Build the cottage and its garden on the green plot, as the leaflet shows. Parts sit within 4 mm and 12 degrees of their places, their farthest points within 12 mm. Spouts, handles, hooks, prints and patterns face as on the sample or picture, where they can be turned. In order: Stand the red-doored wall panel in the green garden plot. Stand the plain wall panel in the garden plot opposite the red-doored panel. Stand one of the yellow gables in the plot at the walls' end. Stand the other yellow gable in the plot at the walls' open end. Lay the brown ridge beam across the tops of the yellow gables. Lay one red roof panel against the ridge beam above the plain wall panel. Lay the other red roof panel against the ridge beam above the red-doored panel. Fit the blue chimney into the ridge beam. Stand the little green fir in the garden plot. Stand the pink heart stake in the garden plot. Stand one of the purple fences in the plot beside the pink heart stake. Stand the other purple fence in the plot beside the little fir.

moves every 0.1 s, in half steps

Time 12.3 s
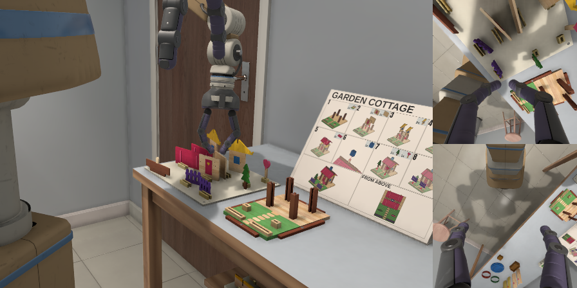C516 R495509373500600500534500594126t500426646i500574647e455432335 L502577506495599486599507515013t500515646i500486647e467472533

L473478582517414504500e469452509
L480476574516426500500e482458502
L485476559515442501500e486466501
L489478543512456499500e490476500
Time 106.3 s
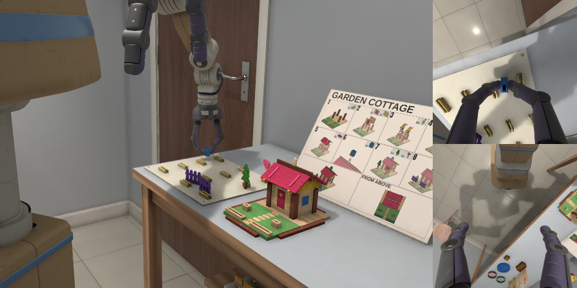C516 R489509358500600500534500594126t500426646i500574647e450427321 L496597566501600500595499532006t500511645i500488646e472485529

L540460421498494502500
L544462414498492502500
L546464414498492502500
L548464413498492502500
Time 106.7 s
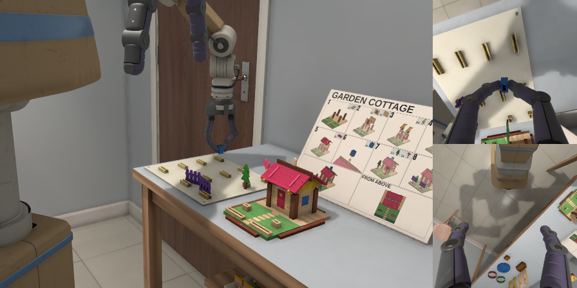C516 R489509358500600500534500594126t500426646i500574647e450427321 L507588546500600500593500538006t500511645i500488646e471478531

L546466414498492502500
L548468411498492502500
L546468414498492502500
L546466414498492502500
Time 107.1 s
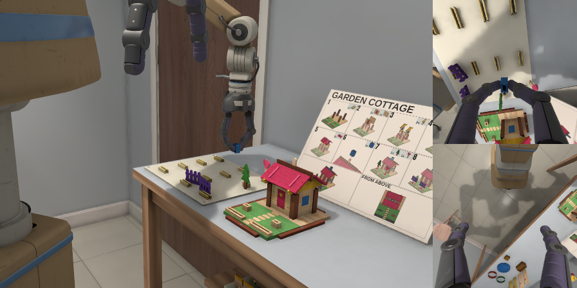C516 R489509358500600500534500594126t500426646i500574647e450427321 L518582527498600499590502543006t500511645i500488646e475477529

L546466414498492500500
L546468414500492500500
L546468414500492502500
L548466413498492502500
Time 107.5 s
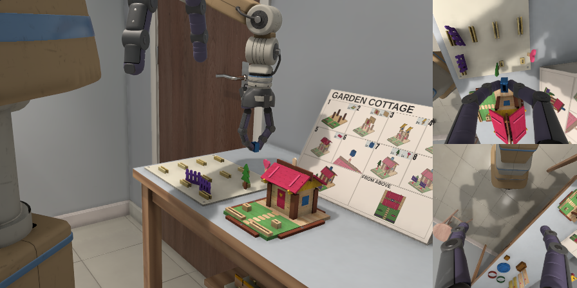C516 R489509358500600500534500594126t500426646i500574647e450427321 L527576511498600499588502548006t500511645i500488646e484479524

L548466413498492500500e559498454
L546468414498492500500
L545468416500492502500
L541472419500492502500e554492439
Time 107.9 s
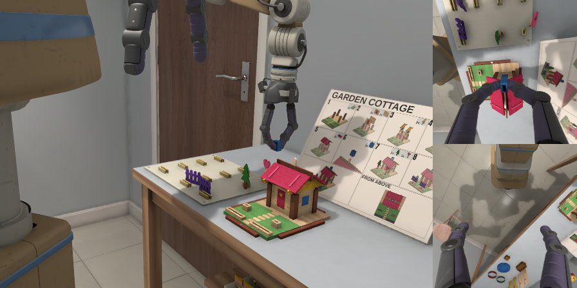C516 R489509358500600500534500594126t500426646i500574647e450427321 L538570492497600498585503553006t500511645i500488646e495478513

L537478430498494500500e548482442
L529484446500496500500e537488448
L519494459500496500500e527494457
L512502471e519502467
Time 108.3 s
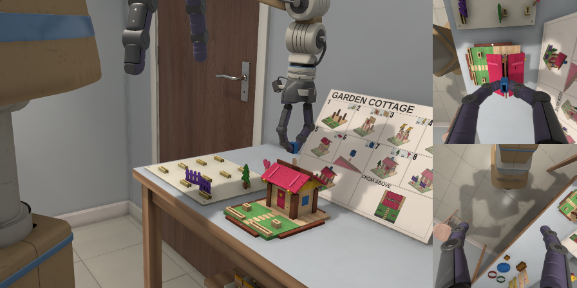C516 R489509358500600500534500594126t500426646i500574647e450427321 L545567480496600498582504557006t500511645i500488646e504475503

L505502487
hold
L496496499
hold
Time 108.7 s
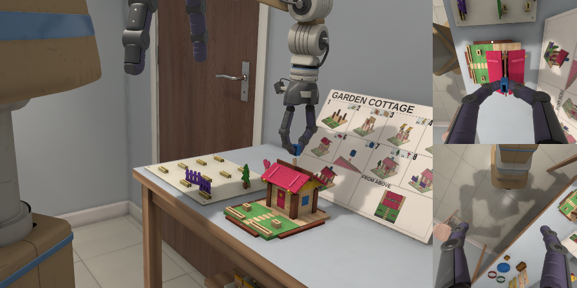C516 R489509358500600500534500594126t500426646i500574647e450426321 L546568478496600498582504557006t500511645i500488646e505476501

hold
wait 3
L496498501
hold
hold
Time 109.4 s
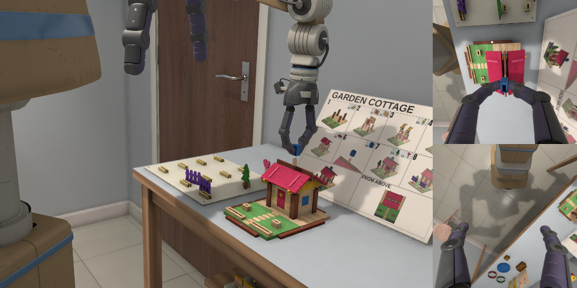C516 R489509358500600500534500594126t500426646i500574647e450426321 L546568478496600498582504557006t500511645i500488646e505476501

hold
L496500499
L498506498502502500500
L498510498
L496508499t500475486i500538475
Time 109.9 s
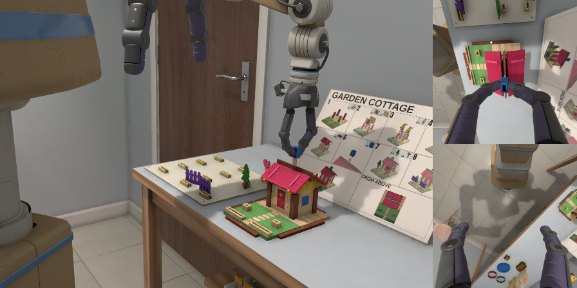C516 R489509358500600500534500594126t500426646i500574647e450426321 L547569478496600499583504556006t500511645i500488646e505477500

hold
L496498499
hold
hold
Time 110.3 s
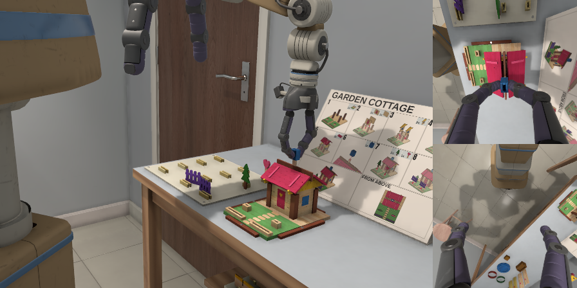C516 R489509358500600500534500594126t500426646i500574647e450426321 L546570478497600498583504556006t500511645i500488646e505477500

L498506498
L498514500
L496516501
L496514499
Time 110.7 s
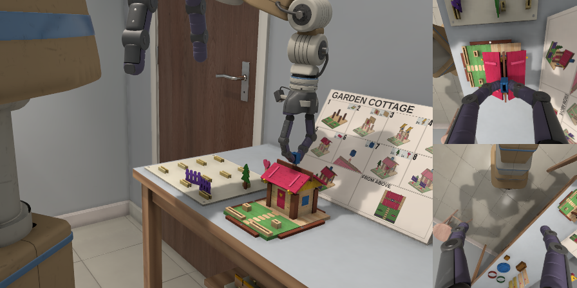C516 R489509358500600500534500594126t500426646i500574647e450426321 L547573478496600498583504556006t500511645i500488646e505478499

L496512499
L496510499
L496508499
hold
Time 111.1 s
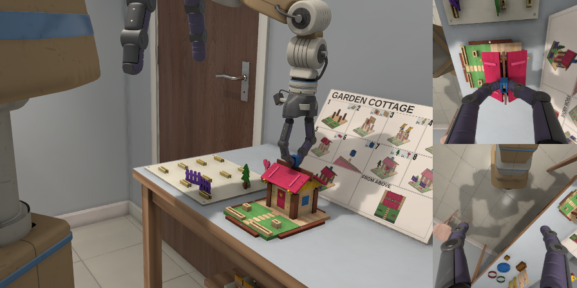C516 R489509358500600500534500594126t500426646i500574647e450426321 L547574478497600498583504556006t500511645i500488646e505479499

L496508499500500500500
hold
Lt500481491i500530483
L496504499t500493498i500511496
L496500499t500501500i500499500
L496500499t500503500i500497500
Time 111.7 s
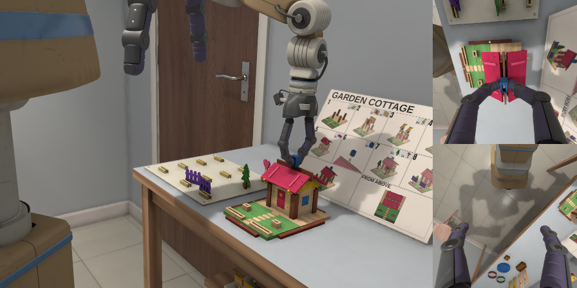C516 R489509358500600500534500594126t500426646i500574647e450427321 L547574478497600498583504556008t500512645i500487646e505479499

L496498499t500504500i500497500
L496486499i500498500
L496472499t500502500
L495470497t500502500i500498500
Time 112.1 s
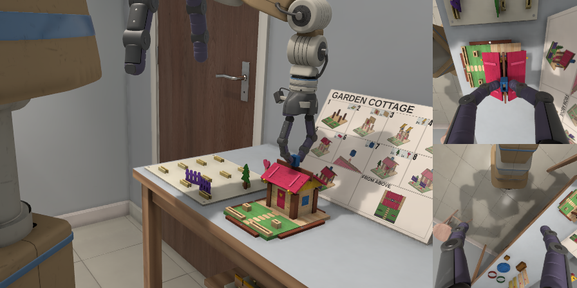C516 R490509358500600500534500594126t500426646i500574647e450426321 L547572479497600498583504556015t500515645i500484646e505478500

L495474497t500502500
L496482499t500503500
hold
L498496498
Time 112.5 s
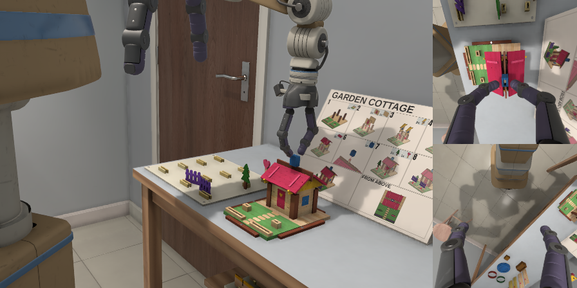C516 R489509358500600500534500594126t500426646i500574647e450426321 L546569478497600498583504556019t500518645i500482646e505477501

Lt500501501
L496496499t500497501i500503501
L491488504t500494498i500509497
L485480514t500497500i500503500
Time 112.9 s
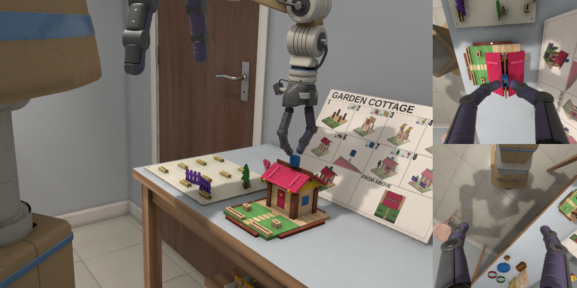C516 R490509358500600500534500594126t500426646i500574647e450426321 L546568479497600498583504556015t500516646i500485646e504476501

L470490531500502498500t500491497i500512495
L456506549500504498500t500502501i500498501
L446522559502504498500t500502501
L442532562502504498500t500504502i500494503
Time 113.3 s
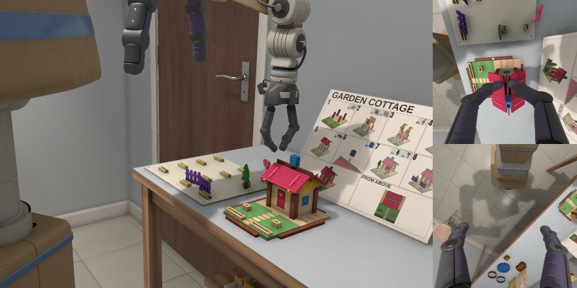C516 R489509359500600500534500594126t500426646i500574647e450426321 L536571490498600499584502554011t500515646i500488645e497476512

L441536565502506498500
L444536562502506498500
L448534559
L456530549502502498500
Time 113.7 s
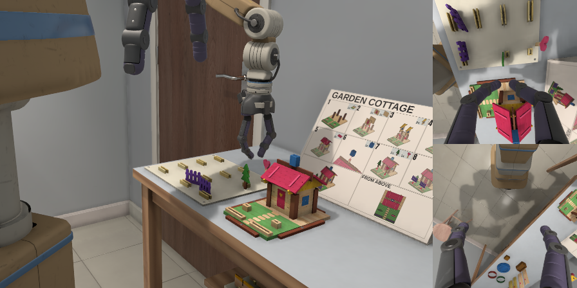C516 R489509358500600500534500594126t500426646i500574647e450427321 L527578502499600500586501551013t500515646i500486647e486478522

L465522537502502498500
L477512524500502500500
L486504511
hold
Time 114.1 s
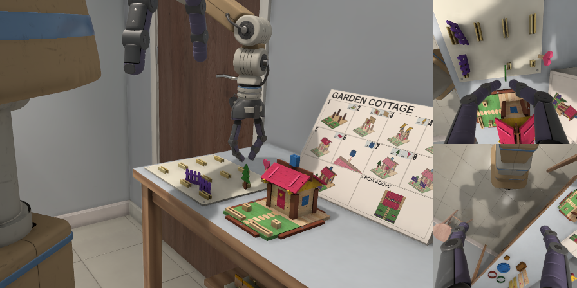C516 R489509358500600500534500594126t500426646i500574647e450427321 L521582508500600500586500550013t500515646i500486647e482478525

hold
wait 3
L500504500
L500512500
L498520498
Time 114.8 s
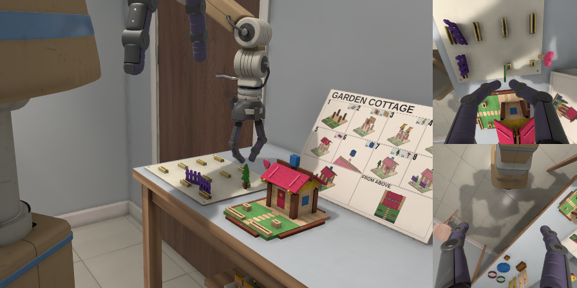C516 R489509358500600500534500594126t500426646i500574647e450427321 L522584509500600500586500550013t500515646i500486647e483479524

L498524498
L498522498
L498516498
hold
